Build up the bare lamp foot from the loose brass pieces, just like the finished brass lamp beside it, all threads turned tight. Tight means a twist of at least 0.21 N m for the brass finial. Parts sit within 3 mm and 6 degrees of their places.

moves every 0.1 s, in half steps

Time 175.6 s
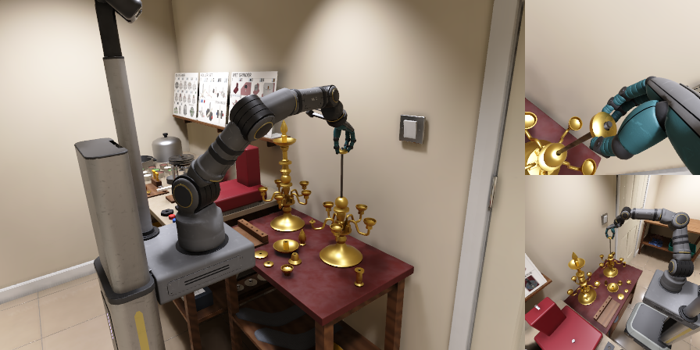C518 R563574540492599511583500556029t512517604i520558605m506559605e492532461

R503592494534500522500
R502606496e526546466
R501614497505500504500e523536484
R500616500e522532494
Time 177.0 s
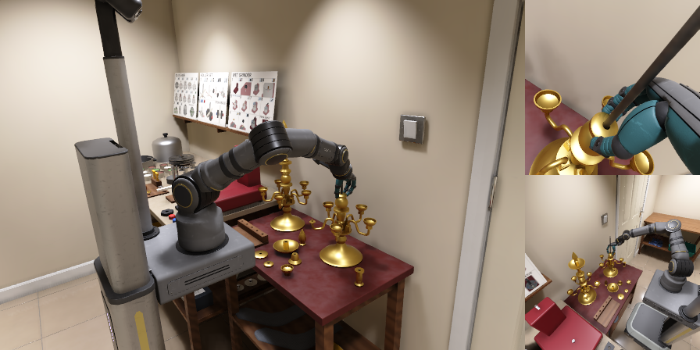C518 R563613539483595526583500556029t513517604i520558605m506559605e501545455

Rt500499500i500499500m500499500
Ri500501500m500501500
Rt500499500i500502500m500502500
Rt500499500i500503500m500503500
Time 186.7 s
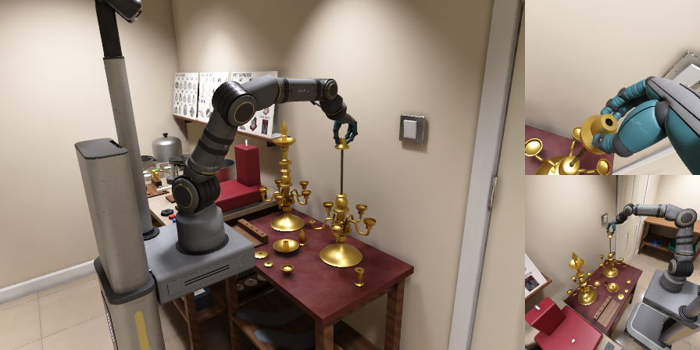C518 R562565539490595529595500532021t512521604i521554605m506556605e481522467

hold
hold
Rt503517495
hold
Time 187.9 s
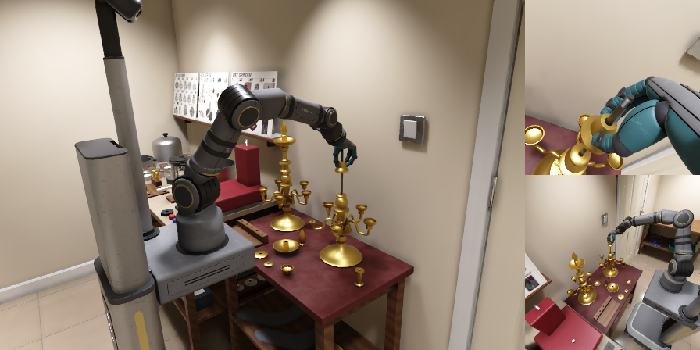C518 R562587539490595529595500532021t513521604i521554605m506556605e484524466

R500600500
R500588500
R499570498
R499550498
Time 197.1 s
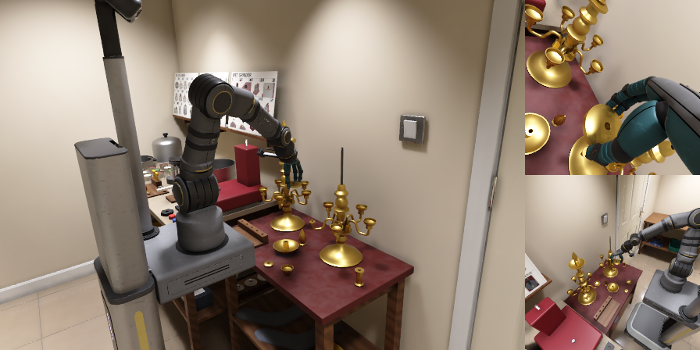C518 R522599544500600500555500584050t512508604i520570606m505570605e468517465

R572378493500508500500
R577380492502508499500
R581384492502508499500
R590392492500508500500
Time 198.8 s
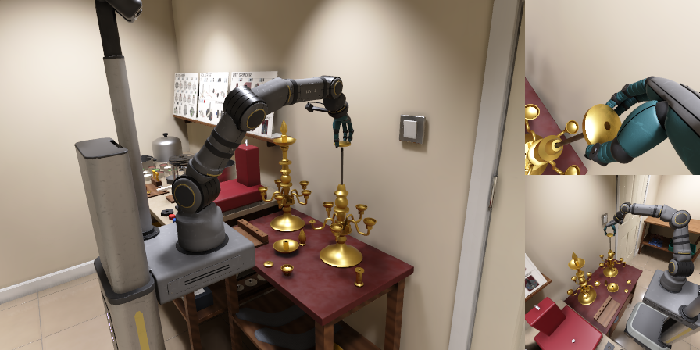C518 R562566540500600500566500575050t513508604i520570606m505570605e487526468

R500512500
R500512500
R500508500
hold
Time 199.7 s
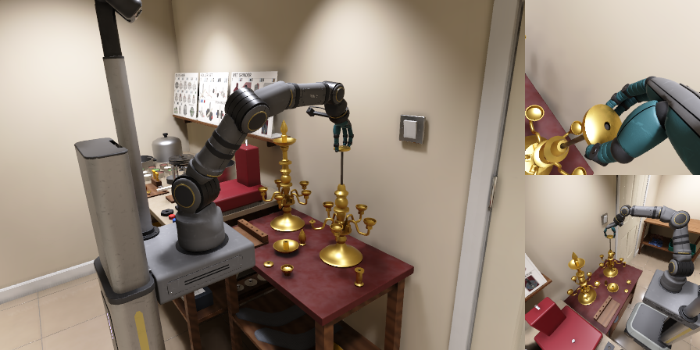C518 R562572540495600504566500575050t513508604i520570606m505570605e489527467

R508572493533500536500
R504590495526500529500e546558459
R503600498515500517500
R502600499
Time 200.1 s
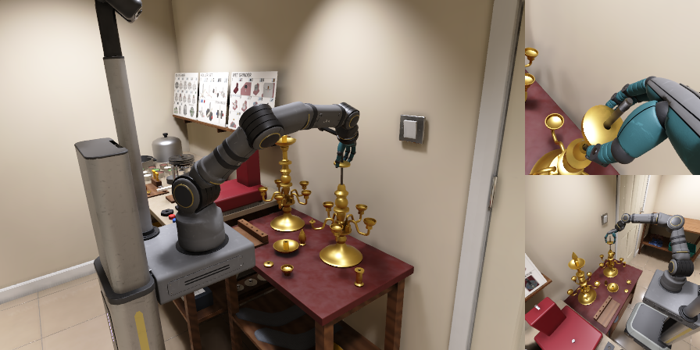C518 R562586540477595520566500575050t512507604i520570606m505570605e497537460

R500588500
R500564500
R500544500t501512499m500495499
R500522500
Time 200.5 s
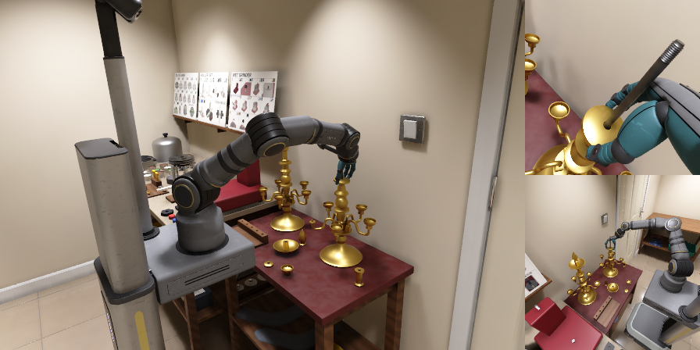C518 R562600540477595520566500575050t512507604i520570606m505570605e500541459

hold
hold
hold
R500500500t501506500i500498500m500497500
Rt500499500i500499500m500499500
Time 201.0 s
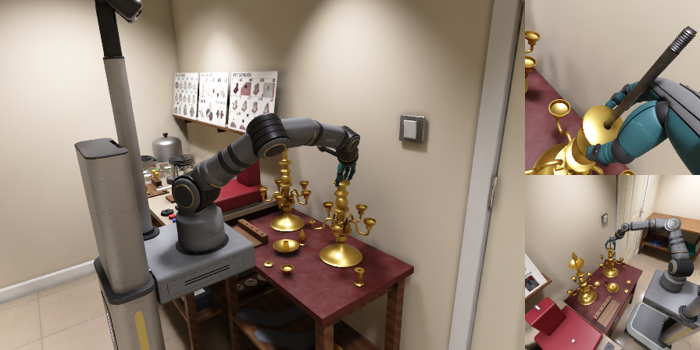C518 R562601540477595520566500575050t512507604i520570606m505570605e500541459

Ri500501500m500501500
Rt500499500i500502500m500502500
Rt500499500i500503500m500503500
Rt500497500i500503500m500503500
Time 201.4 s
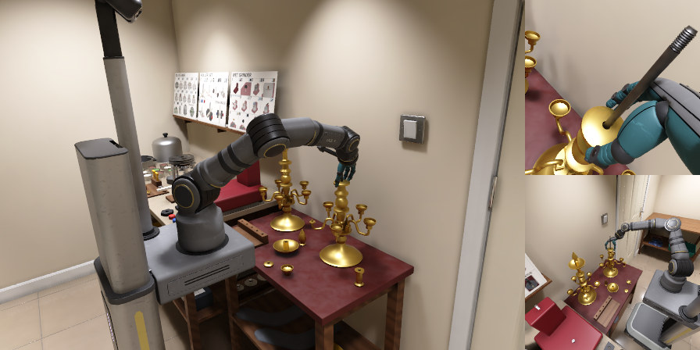C518 R562601540477595520566500575055t512505604i520573606m505573605e500541459

Rt500493500i500507500m500507500
Rt501494500
Rt501497500
hold
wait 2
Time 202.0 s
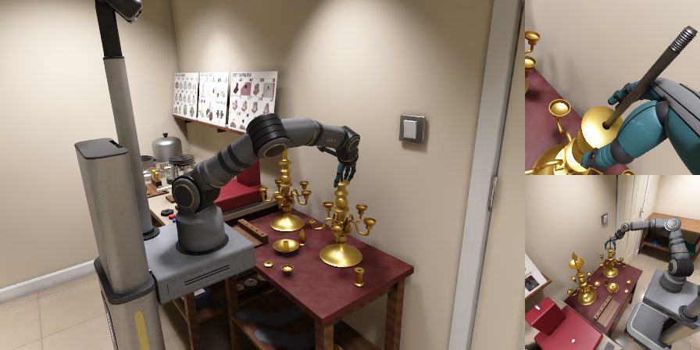C518 R562601540477595520566500575067t512500604i520579606m505579605e500541459

R511486491
R523474480
R543472454500504500500
R552488435500508500500
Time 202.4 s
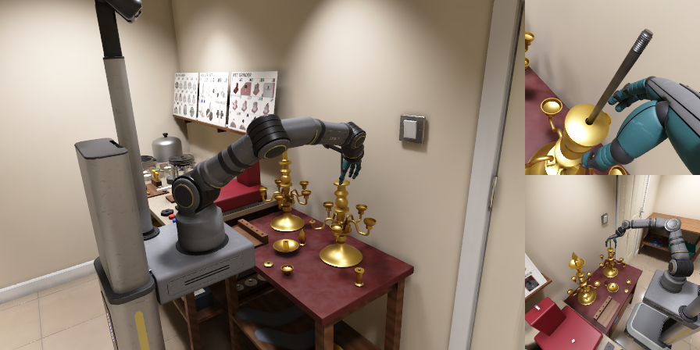C518 R567597535477595520567500575067t512500604i520579606m505579605e500542458

R541534420500516500500
R519580417500524500500
R498612420500530500500e483512447
R490622420500534500500
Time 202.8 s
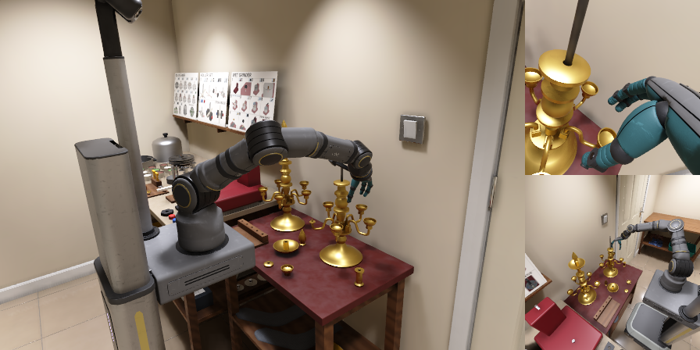C518 R571611520480595524577500564067t512500604i520579606m505579605e499544451

R490624420500534500500
R491624422500534500500
R491622422500532500500
R490622423500532500500
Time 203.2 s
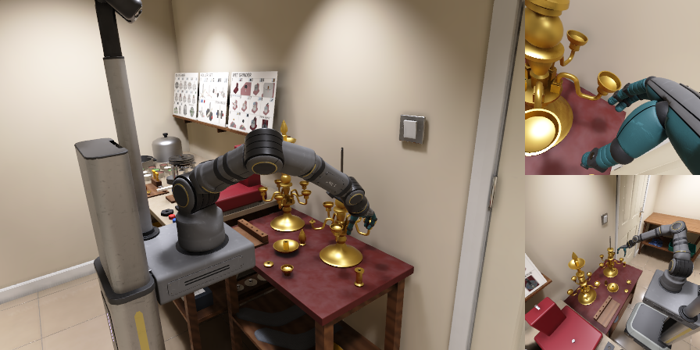C518 R569634506486595528589500546067t512500604i520579606m505579605e497547445

R491618429500530500500
R492610438497526499500
R494592457497518499500
R497568479
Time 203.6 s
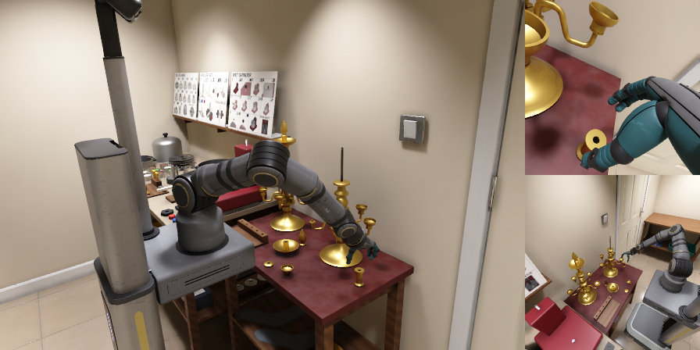C518 R567653496490595529594500533067t512500604i520579606m505579605e500554442

R500540493
hold
R500502500500500500500
hold
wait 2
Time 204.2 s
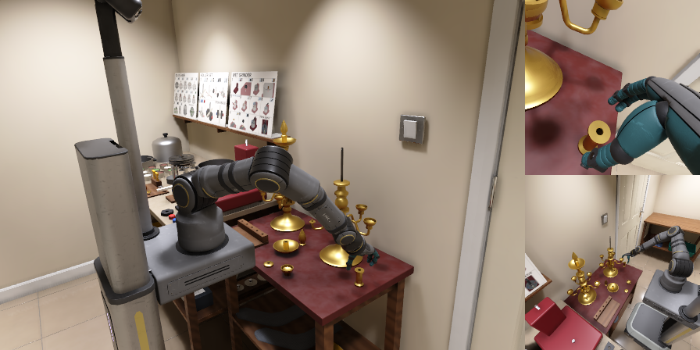C518 R567656495490595529595500532067t512500604i520579606m505579605e501557442

hold
Rt500507500i500496500m500494500
Rt500511500i500490499m500489500
Rt500506500i500490500
Rt500505500i500496500m500495500
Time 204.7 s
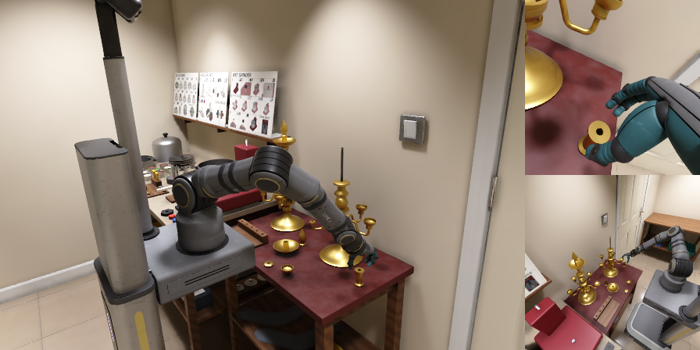C518 R567656495490595529595500532049t513508604i520570605m505569605e501557442

Rt500501500m500499500
Rt500506500i500498500m500498500
Rt500502500i500498500m500499500
Rt500503500m500498500
R500508500t500499500i500499500m500499500
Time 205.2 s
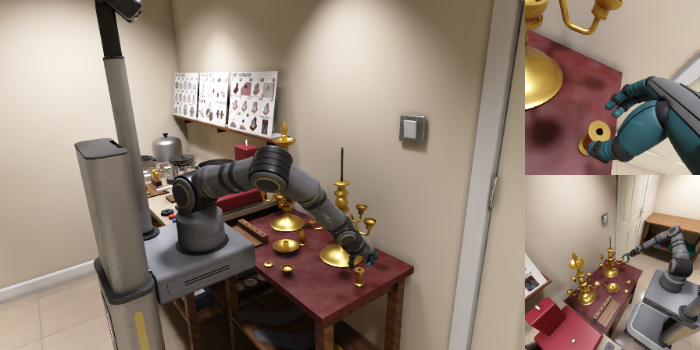C518 R567656495490595529595500532044t513511604i520568606m505568605e501557442

R500520500
R501534502t500499500
R501546502m500501500
R500548500
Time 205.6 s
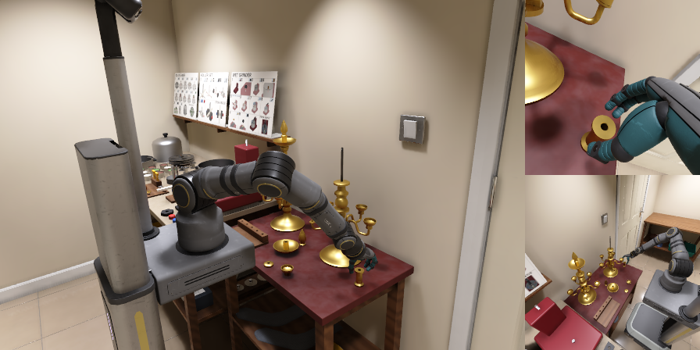C518 R568661496490595529595500532044t513511604i520568606m505567605e502561442

R500542500
R500528500
hold
hold
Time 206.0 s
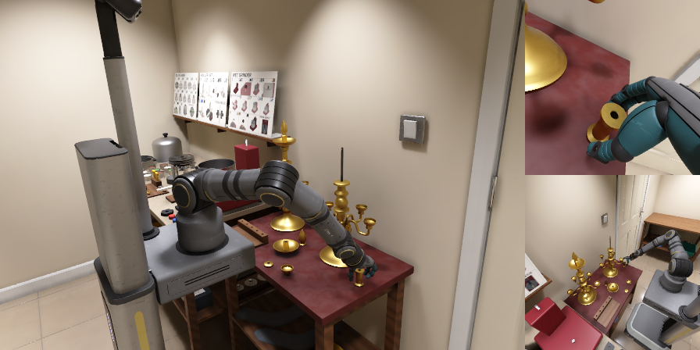C518 R567667496490595529595500532045t513511604i520568606m505568605e504566442

hold
Rt500503500i500497500m500497500
Rt500505500i500495500m500495500
Rt500505500i500495500m500495500
Rt500504500i500494500m500495500
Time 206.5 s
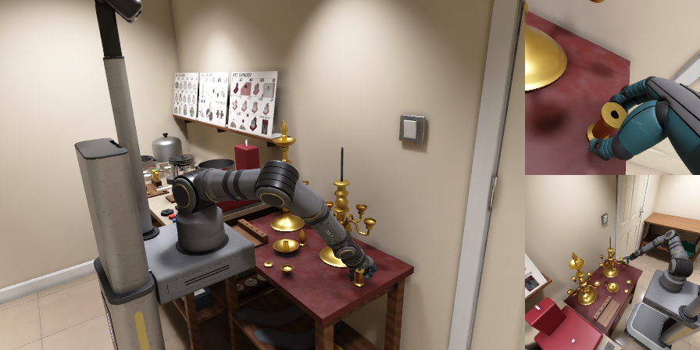C518 R567667496490595529595500532036t513515604i520563606m505563605e504566442

Rt500504500i500494500m500495500
Rt500504500i500494500m500495500
Rt500504500i500494500m500495500
Rt500504500i500494500m500495500
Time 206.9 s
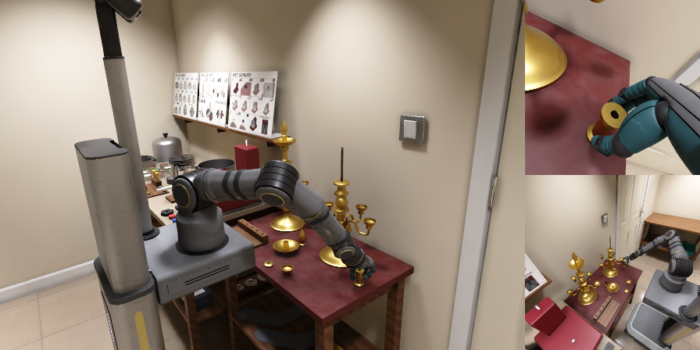C518 R567667496490595529595500532024t513519604i520556606m505557605e504566442

Rt500504500i500494500m500495500
Rt500504500i500494500m500495500
Rt500505500i500497500m500495500
Rt500505500i500500499m500495500
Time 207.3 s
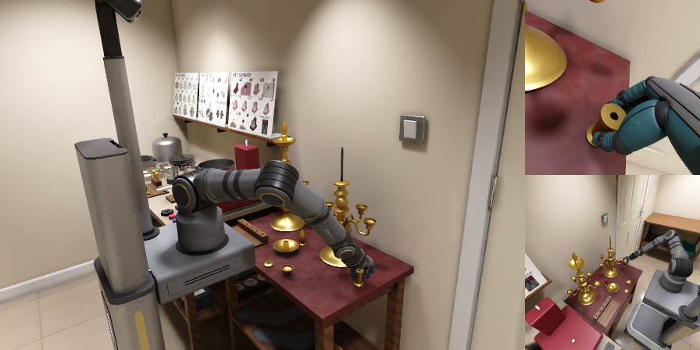C518 R567667496490595529595500532015t513523605i520551606m505551606e504566442

Rt500501500i500498499m500499500
Rt500505499i499494499m500498499
Rt501509497i499492498m500496497
Rt501510497
R500496500t501511497i499493498m500495498
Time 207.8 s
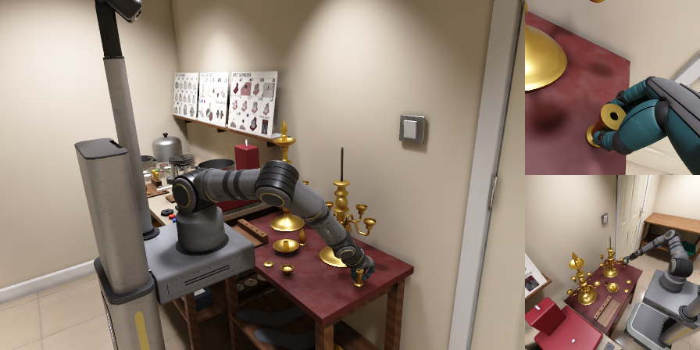C518 R567667496490595529595500532013t513524604i520549606m505551605e504566442

R500480500
R501458502t501511497i498493498
R499426505t501512497m500495498
R494402513
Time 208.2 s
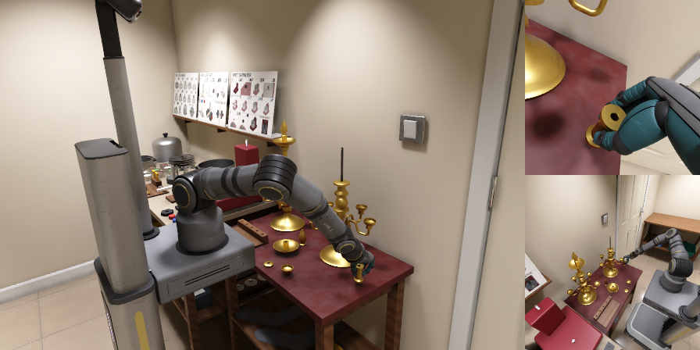C518 R567661496490595529595500532013t512524604i520549606m505550605e502561442

R486382524t502514496i499492497m500494498
R480372537t502515496
R475366545i498492497
R474364550
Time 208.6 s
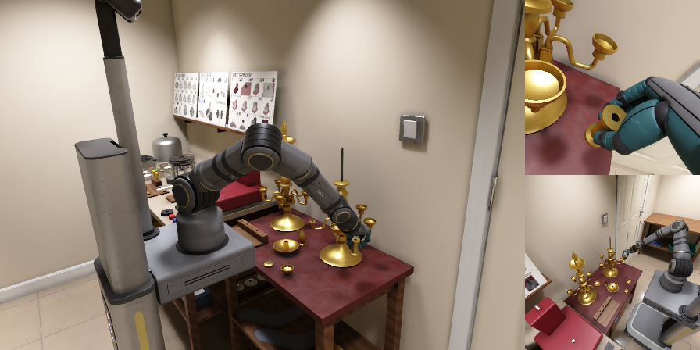C518 R564639501490595529595500532012t512524604i521549605m506550605e495543447

R472362551m499493497
R472362551
R472362551
R475364552
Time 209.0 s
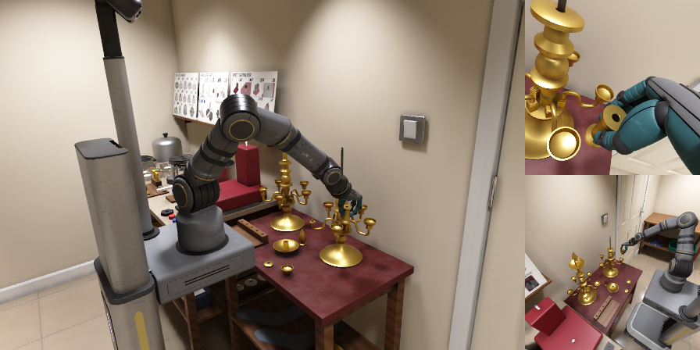C518 R559614510490595529595500532013t512524605i520549606m505550605e483527454

R478364554
R485364557e444462535
R493364560
R501364562
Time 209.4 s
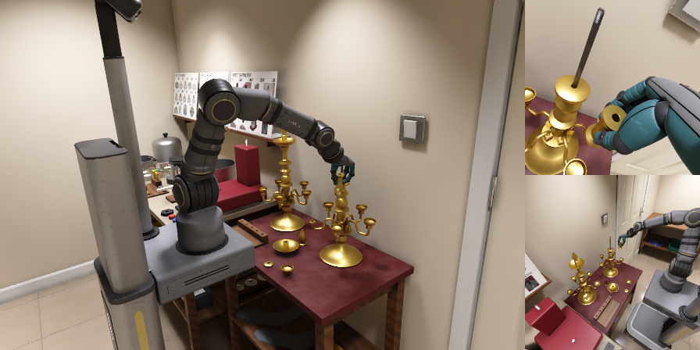C518 R556590520490595529595500532013t512524605i520549606m505550605e472519461

R510366566
R517370569
R525378571
R531396565
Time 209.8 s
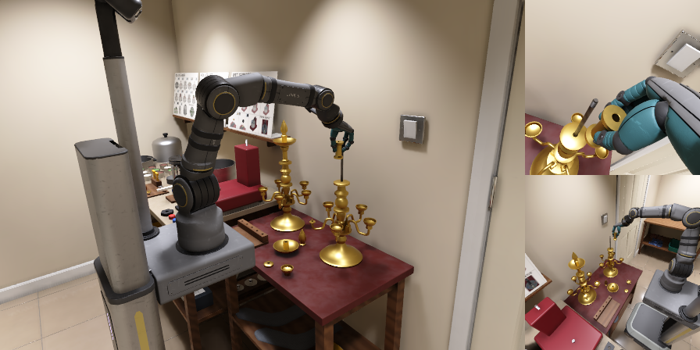C518 R558567532490595529595500532013t512524605i520549606m505550605e472518468

R528442548t503515495
R520490530
R510512513
hold
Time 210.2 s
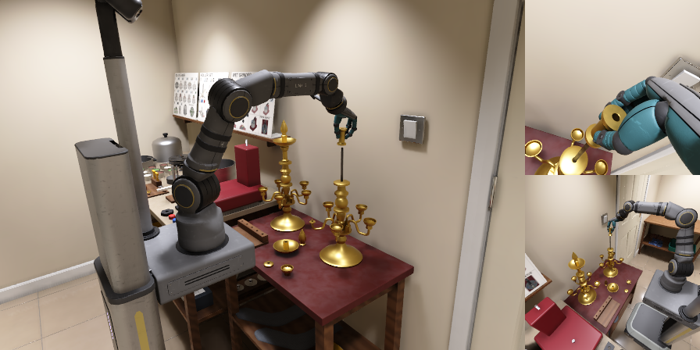C518 R562561539490595529595500532012t513524604i520549606m505550605e478520471

R500502500
hold
hold
R501502502495500496500
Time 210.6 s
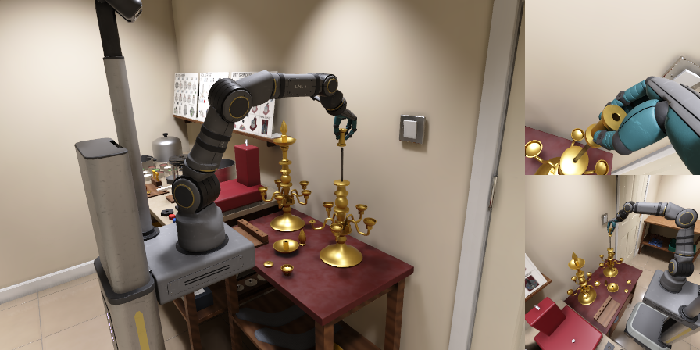C518 R562561539490595529595500532012t513524604i520549606m505550605e478520471

R501504502489500493500
R501506502
R503506501
R502508499499500498500
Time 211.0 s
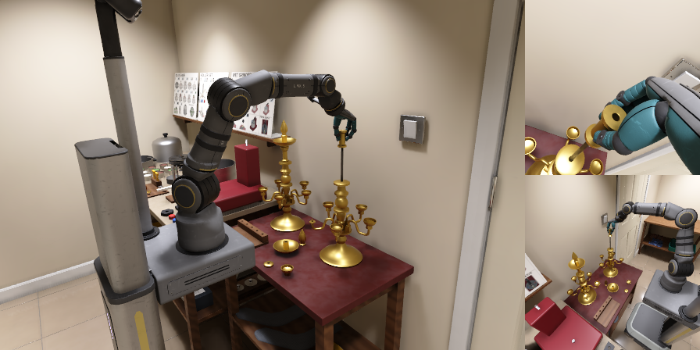C518 R562562539493597524595499532012t513524604i520549606m505550605e478520472

R500512500
hold
R500504500
hold
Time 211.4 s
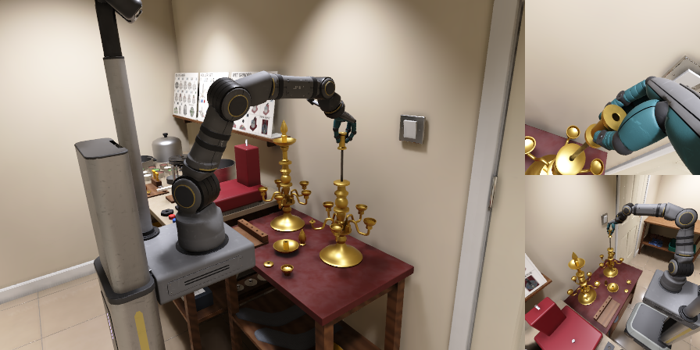C518 R562564540494597524595498532012t513524604i520549606m505550605e477520472

hold
R502512499
R502530499
R500558500
R500576500e512506493
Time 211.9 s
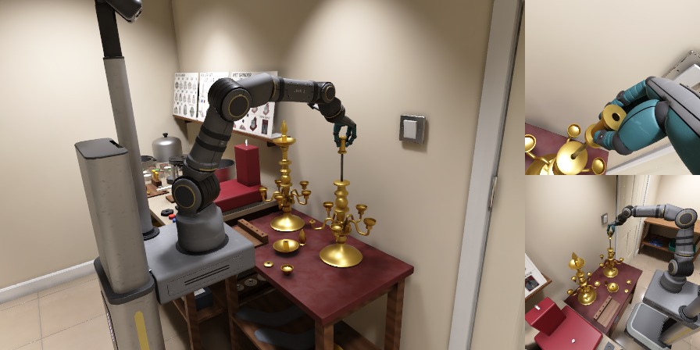C518 R563569540494597524595498532012t513524604i520549606m505550605e478520472

R500590500e517510493
R502592499
R500584500
R500568500
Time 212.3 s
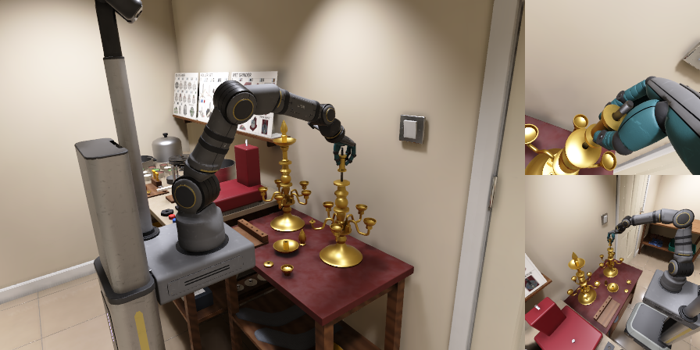C518 R563585540494597524595498532012t513524604i520549606m505550605e481522471

R499548498
R501532497
R499518498
hold
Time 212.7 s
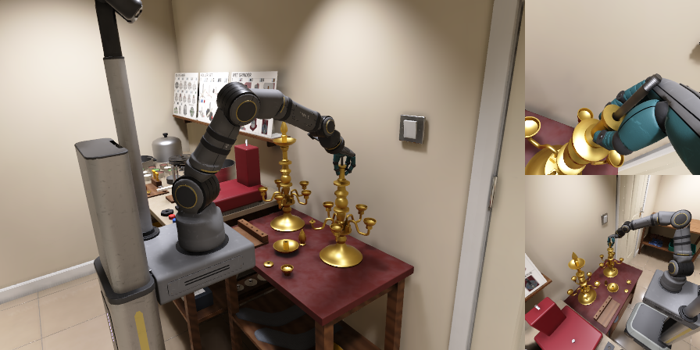C518 R562593539494597524595498532012t513524604i520549606m505550605e483523472

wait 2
Rt501507498i499496499m500497498
Rt500499500i500499500m500499500
Ri500501500m500501500
Rt500499500i500501500m500502500
Rt500499500i500502500m500502500
Rt500498500i500503500m500503500
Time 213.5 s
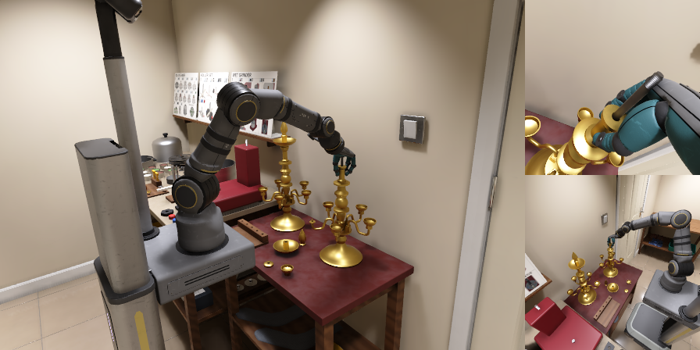C518 R562593539494597524595498532017t513522604i520552606m505553606e483523472

Rt500492500i499512499m500509500
Rt500489500i500514499m500513500
Rt500492500m500510500
Rt500497500i500505500
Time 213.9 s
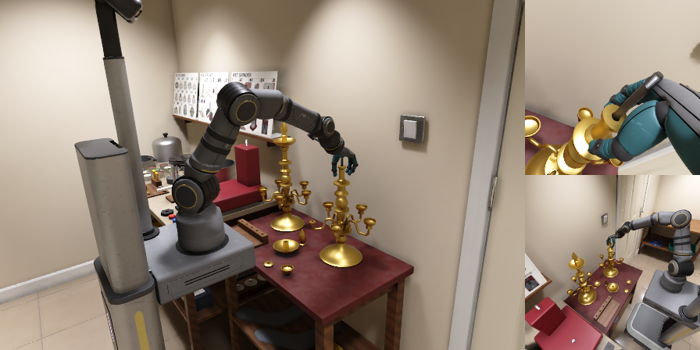C518 R562593539494597524595498532039t512513604i520565605m505565606e483523472

hold
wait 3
R505486488t500495500i500505500m500505500
R505476474
R499472450
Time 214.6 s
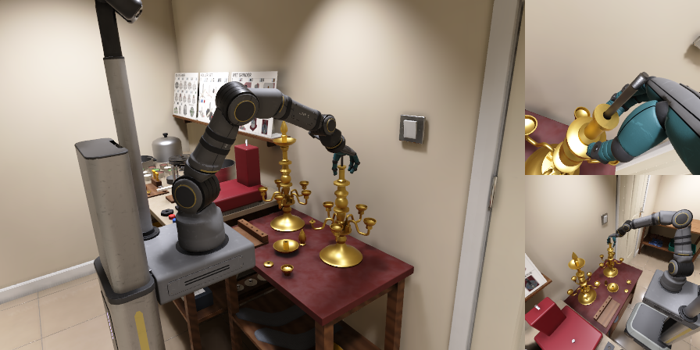C518 R563590537494597524595498532048t512509605i520570605m505569606e482522471

R482482434
R447516441500498500500
R416550459500494500500
R395580478497490499500
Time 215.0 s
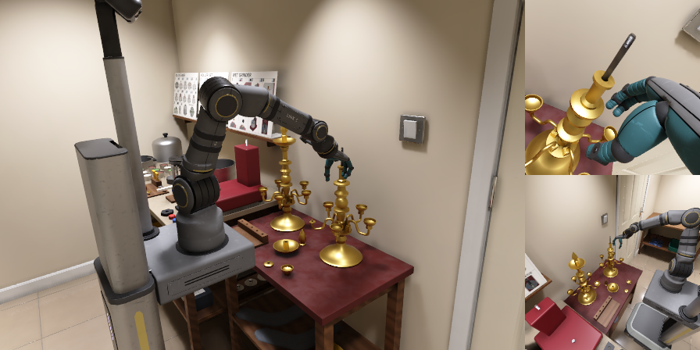C518 R553594527494597524594497534049t512508604i520570605m505570606e473519466

R393590484496484498500
R396594489494476497500
R399596494494470497500
R402600499493462495500
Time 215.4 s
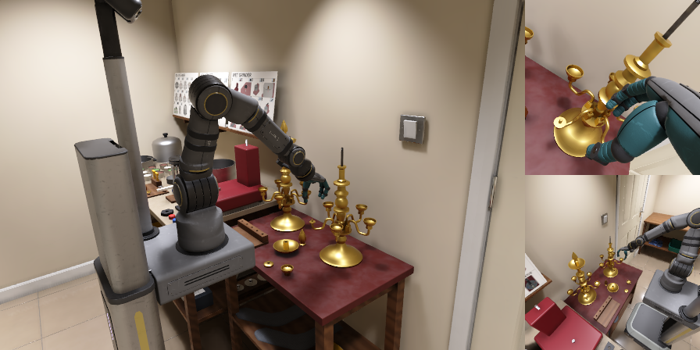C518 R534611526493598520588496548049t512508604i520570605m505570606e467517464

R407604503493456495500
R412606507492450493500
R414610511491446492500
R415612513489442490500e585536531
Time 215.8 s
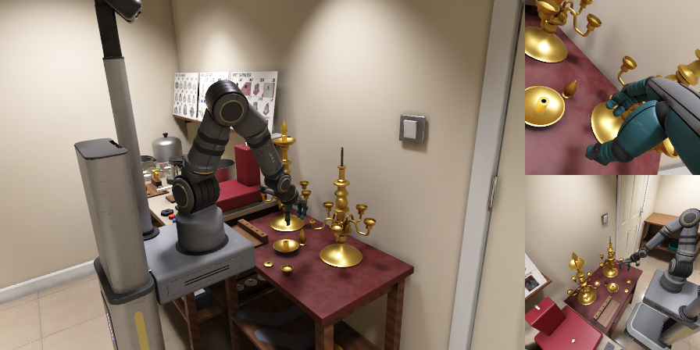C518 R517631527493599512569495573049t512508604i520570605m505570606e477521463

R416612514489440490500
R418612513489440490500
R418612513489442490500
R425608511489448490500
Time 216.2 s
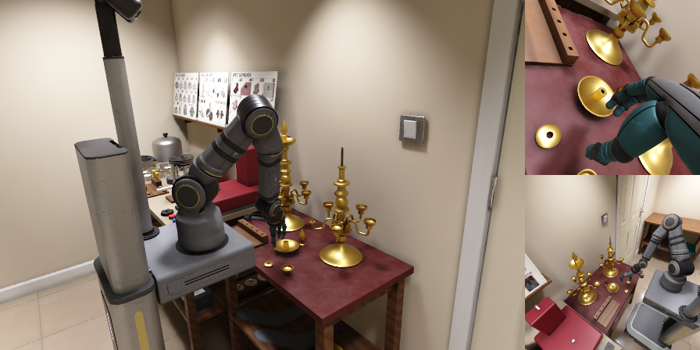C518 R502651529497600505537497593049t512508604i520570605m505570606e494531471

R436600509491454492500
R457582506493470495500
R476562502496484498500
R491536501
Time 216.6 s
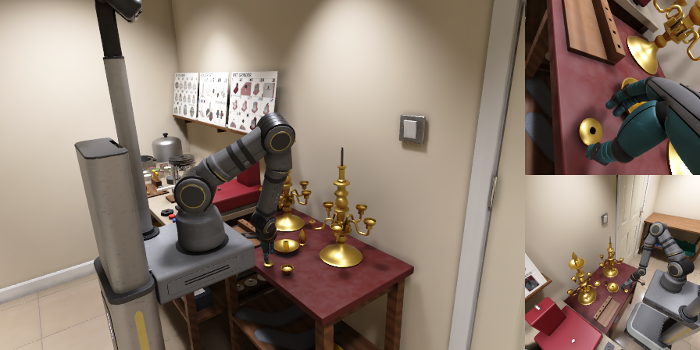C518 R495666530500600500520500598049t512508604i520570605m505570606e505544480

hold
hold
hold
R503510501
R503522501498500501500
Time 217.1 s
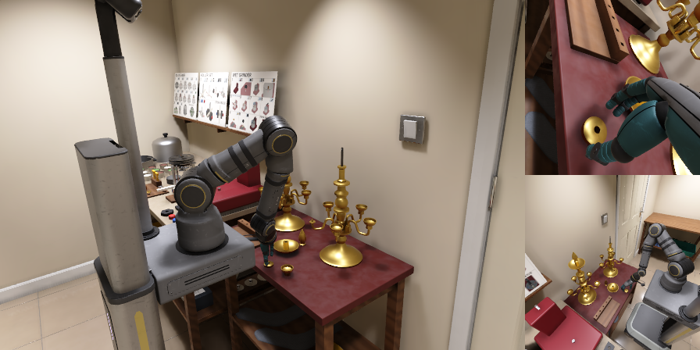C518 R495667530500600500520500598049t512508604i520570605m505570606e506547481

R502530499
R502528499
hold
R500508500
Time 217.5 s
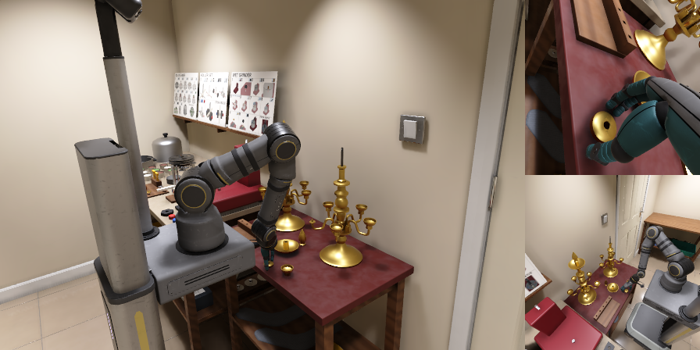C518 R495672530499600500520500598049t512508604i520570605m505570605e509551483

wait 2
Rt500504500i500497500m501497500
Rt500506500i500495500m501495500
Rt500506500i500495500
Rt500505500i500495500m500495500
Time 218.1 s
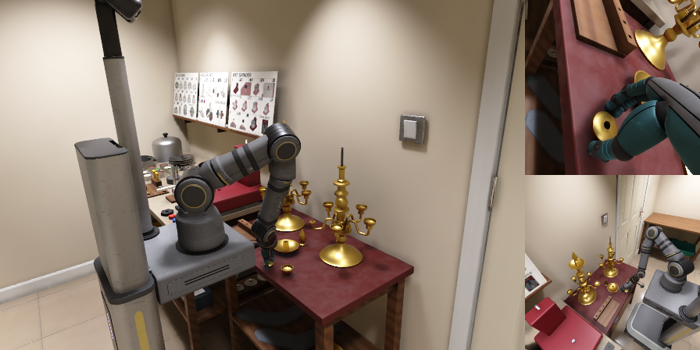C518 R495672530500600500520500598041t512513605i520566605m506567605e509551483

Rt500504500i500495500m500495500
Rt500504500i500495500m500495500
Rt500504500i500495500m500495500
Rt500504500i500495500m500495500
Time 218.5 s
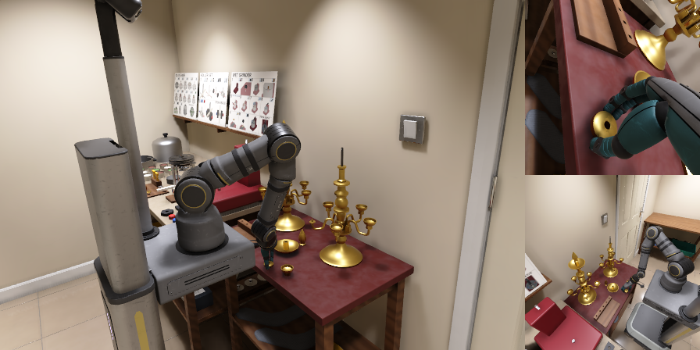C518 R495672530500600500520500598033t512516605i520562606m506562605e509551483

Rt500500499i500499500m499500500
Rt500505499i500498499m500499499
Rt501509498i499496499m500497499
Rt501512498i499495499m500495499
R502500499i499494499
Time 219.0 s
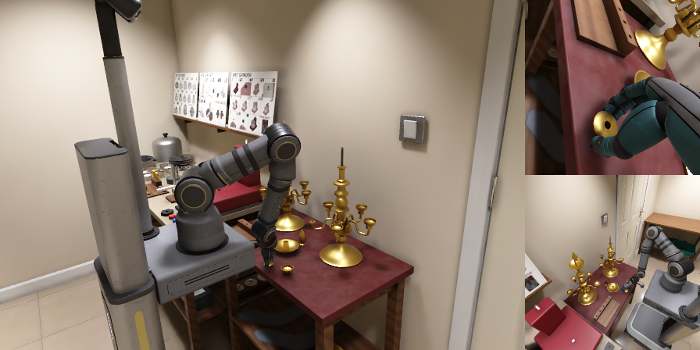C518 R495672530500600500520500598031t513518604i520561605m506562605e509551483

R502494499m500495499
R502486499
R500470500
R503452501
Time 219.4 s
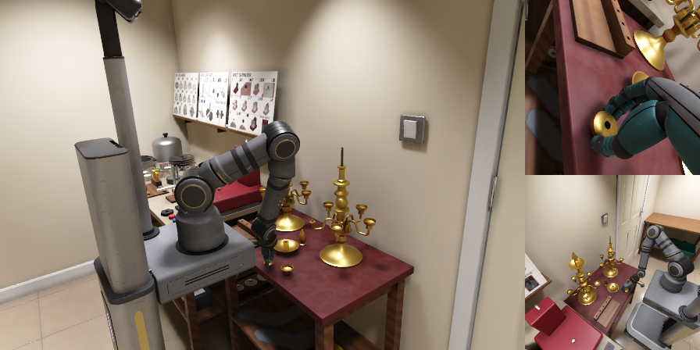C518 R495670530500600500520500598030t513518604i520561605m506561605e508549482

R512424505t500506499i500496499m500496499
R526402508500502500500t500508499i500495499
R546386512500504500500t501509498
R562382515500506500500t501511498i499495499m499495498
